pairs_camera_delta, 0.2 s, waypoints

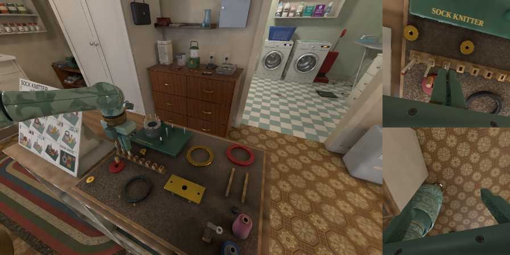R 447 174 162, 0 80 60, 91 25 -33, 110. L -248 75 552, 0 79 61, 91 25 -33, 3. Base. Camera 469, 0 -80 -60

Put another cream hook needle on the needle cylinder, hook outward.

R: position x=+0 y=+0 z=+0 | L: position x=+0 y=-12 z=-10 grip=-3 | base forward=+0 left=+0 turn_left=+0.0
